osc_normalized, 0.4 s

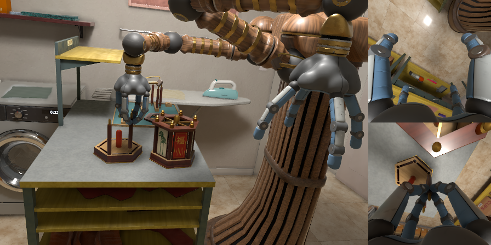R 655 198 180, 0 0 -100, 31 95 0, 9, tips 0 -14 178, 14 0 178, 0 14 178, -14 0 178. L 202 656 340, 0 0 -100, 0 -100 0, 195, tips 0 110 179, 110 0 179, 0 -110 179, -110 0 179. Base. Camera 512 1218 544, -6 -94 -33, -99 2 10

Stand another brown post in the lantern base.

[0.002, -0.009, -0.002, 0.000, 0.000, 0.000, 1.00, 0.000, 0.000, 0.000, 0.000, 0.000, 0.000, 0.000, 0.000, 0.000, 0.000, 0.000, 0.000, 0.000, 0.000, 0.000, 0.000, 0.000, 0.000, -1.00, 0.000, 0.000, 0.000, 0.000, 0.000, 0.000, 0.000, 0.000, 0.000, 0.000, 0.000, 0.000, 0.000, 0.000, 0.000]
